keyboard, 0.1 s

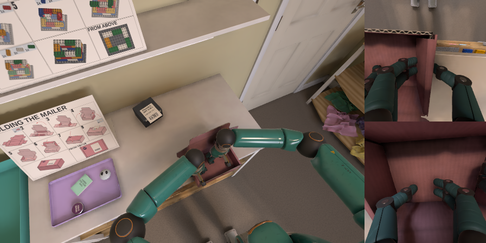R 156 871 288, -1 100 0, -91 -1 -40, 32, tips 0 -24 145, 12 24 147, -12 25 147. L 46 868 209, 4 100 1, -91 4 -41, 23, tips 0 18 144, 12 -23 146, -12 -23 146. Base. Camera 891, -1 87 49, 100 1 0

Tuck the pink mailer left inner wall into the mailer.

L> r1 i1 l2 x16 thumb 0 -2 -1 index 0 1 0 middle 0 2 0
